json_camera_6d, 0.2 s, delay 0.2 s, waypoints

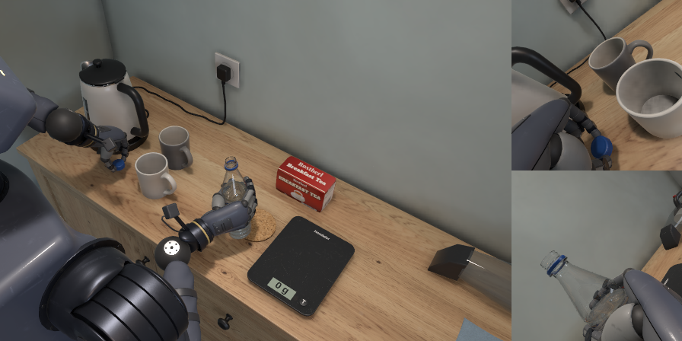R -37 28 1036, 17 -67 73, 97 -2 -25, 12, tips 15 28 122, 21 63 123, 4 48 124, -12 55 120, -28 65 108. L -354 -20 1176, -4 70 71, -46 62 -63, 14, tips 16 -27 124, 15 -67 125, 7 -45 62, -10 -43 56, -22 -41 51. Camera 902, 3 -69 -72
{"right": {"position": [-0.037, 0.028, 1.036], "rotation": [-0.177, -0.745, -0.643, 0.969, -0.017, -0.246], "gripper": 0.012, "thumb": [0.015, 0.028, 0.122], "index": [0.021, 0.063, 0.123], "middle": [0.004, 0.048, 0.124], "ring": [-0.012, 0.055, 0.120], "little": [-0.028, 0.065, 0.108]}, "left": {"position": [-0.354, -0.020, 1.176], "rotation": [0.888, 0.350, -0.299, -0.459, 0.624, -0.633], "gripper": 0.014, "thumb": [0.016, -0.027, 0.124], "index": [0.015, -0.067, 0.125], "middle": [0.007, -0.045, 0.062], "ring": [-0.010, -0.043, 0.056], "little": [-0.022, -0.041, 0.051]}}

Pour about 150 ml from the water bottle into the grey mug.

{"right": {"position": [-0.068, -0.031, 1.094], "rotation": [-0.371, -0.734, -0.569, 0.928, -0.317, -0.197], "gripper": 0.000, "thumb": [0.018, 0.049, 0.117], "index": [0.021, 0.057, 0.122], "middle": [0.004, 0.043, 0.121], "ring": [-0.012, 0.055, 0.120], "little": [-0.028, 0.064, 0.108]}, "left": {"position": [-0.357, 0.010, 1.206], "rotation": [0.889, 0.348, -0.298, -0.457, 0.627, -0.630], "gripper": 0.001, "thumb": [0.017, -0.039, 0.121], "index": [0.017, -0.054, 0.121], "middle": [0.007, -0.045, 0.062], "ring": [-0.010, -0.043, 0.056], "little": [-0.021, -0.041, 0.051]}}
